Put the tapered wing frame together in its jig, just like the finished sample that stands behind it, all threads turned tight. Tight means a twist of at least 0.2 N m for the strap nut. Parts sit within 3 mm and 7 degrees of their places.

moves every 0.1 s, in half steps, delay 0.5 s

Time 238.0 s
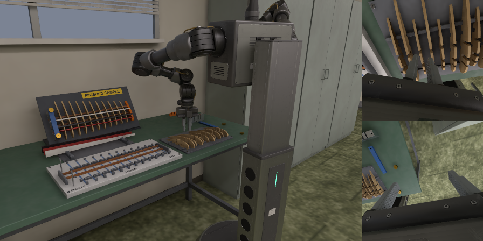C517 R603564713500600500578500562110e649460689 L507622597501600500595499530020e450532598

L499500490500486500500
hold
hold
hold
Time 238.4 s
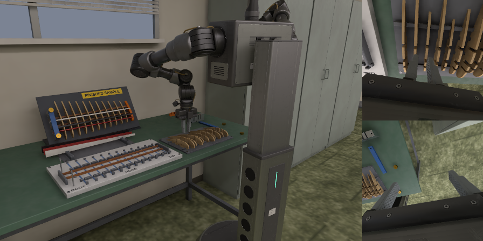C517 R603564713500600500578500562110e649460689 L506622592501600500584499554020e448534595

L490510497498500502500
L482524496498498502500
L482536494e483520466
L488540497500498500500e487526467
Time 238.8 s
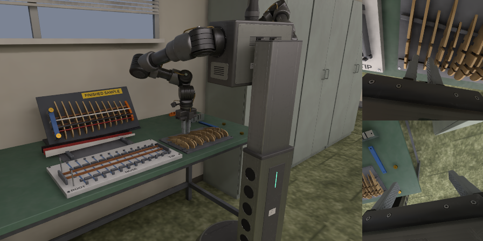C517 R603564713500600500578500562110e649460689 L506622590501600501577499563020e448535594

L494536497e492524475
L498528500e498518484
L500516500e499510492
Le498502498
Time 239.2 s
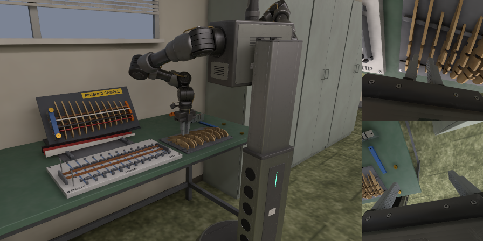C517 R603564714500600500578500562110e649460689 L504625589500600499577501564020e447536592

hold
L500498500502500500480
hold
hold
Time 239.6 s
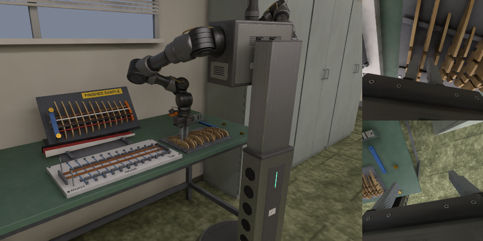C517 R603564713500600500578500562110e650460689 L503632589500600499577501564020e446540587

hold
hold
hold
L500486500
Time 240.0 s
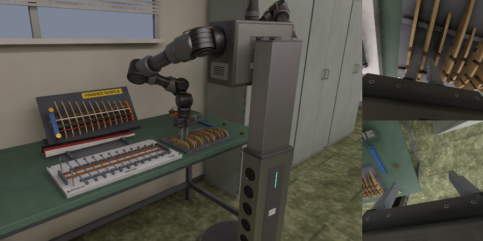C517 R603564713500600500578500562110e650460689 L503632589500600500577500564013e445541587

L500470500
L498446500
L490434497
L457446488
L420470476498500500500
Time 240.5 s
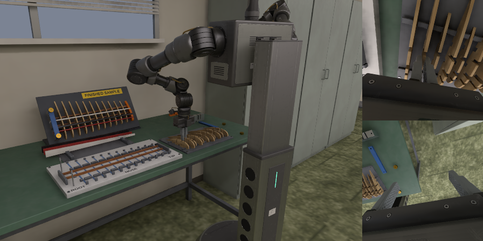C517 R603564713500600500578500562110e649460689 L503632589500600500577500564005e445541587

L393490465
L388500458
L388504454e446462338
L392502453
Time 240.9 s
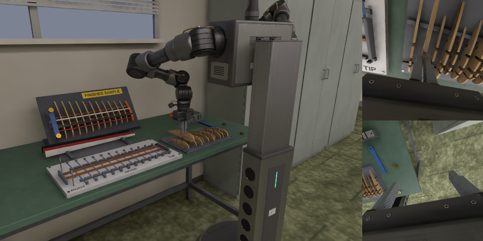C517 R603564713500600500578500562110e649460689 L501621589500600501577500564005e445534590

L396500453
L397502447
L397502441
L400504438
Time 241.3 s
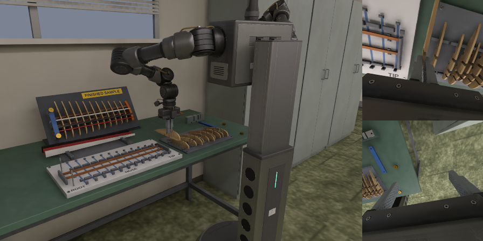C517 R603564713500600500578500562110e650460689 L481619582500600500577500564005e431526566

L402504434
L404502432
L409502428
L413502425500498500500
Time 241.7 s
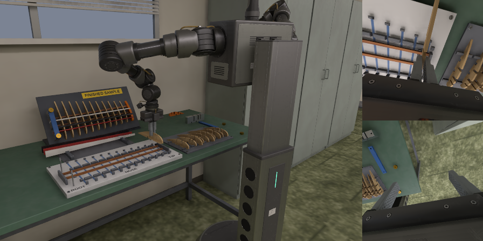C517 R603564714500600500578500562110e650460689 L460620572500600500577500564005e426519536

L414502419
L416502417
L421502412
L424502412
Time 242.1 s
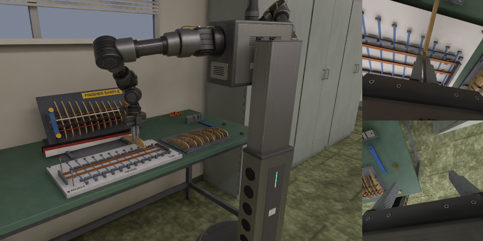C517 R603564713500600500578500562110e650460689 L440620559500600500577500564005e428514514

L429502408
L431502407
L434502401
L438502401
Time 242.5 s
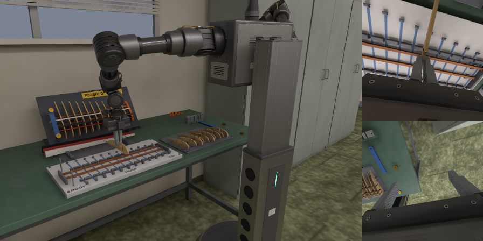C517 R603564713500600500578500562110e650460689 L423621543500600501576499565005e433510500

L444504400
L448504402
L456508415
L465512432
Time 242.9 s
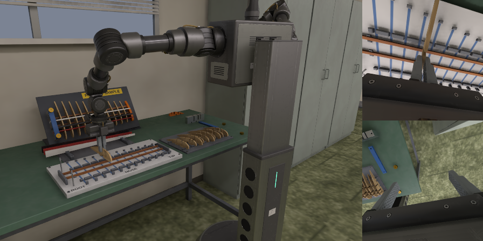C517 R603564713500600500578500562110e650460689 L409622525500600501576499565005e437508493

L480518458
L490520481
L498514496
hold
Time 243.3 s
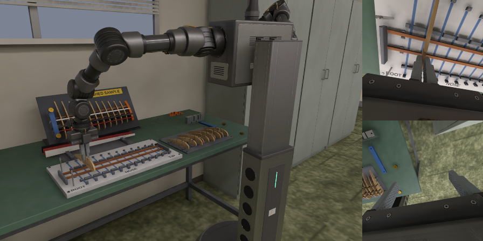C517 R603564713500600500578500562110e650460689 L397622505500600501576500565005e438507490

hold
hold
hold
L498500504
